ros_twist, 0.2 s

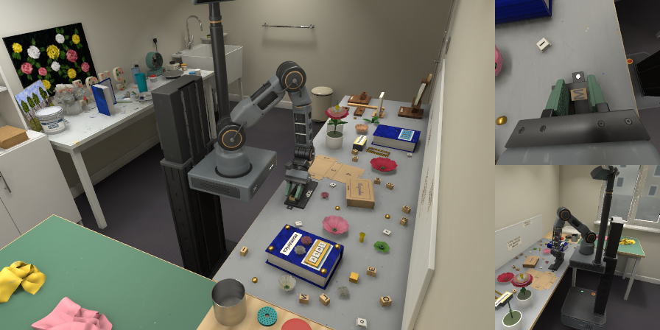R 312 32 847, -2 -73 -68, -100 3 -1, 33. Base. Camera 653 -1017 1677, -39 76 -53, 90 43 -5

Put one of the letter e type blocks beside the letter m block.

twist: {linear: {x: 0.000, y: -0.004, z: 0.035}, angular: {x: 0.00, y: 0.00, z: 0.00}}
gripper: {position: 0.040}
cmd_vel: {linear: {x: 0.000, y: 0.000}, angular: {z: 0.00}}
